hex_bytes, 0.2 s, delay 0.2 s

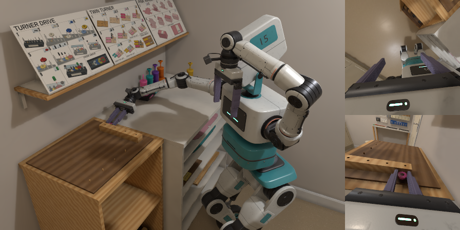R -343 842 1441, -47 34 -81, -87 -1 50, 33. L 207 525 1032, 0 100 0, -34 0 94, 128. Base. Camera 876, 0 48 88, 100 0 0

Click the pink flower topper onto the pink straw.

85D7F577D800800800D4D800800800800800800000800800800
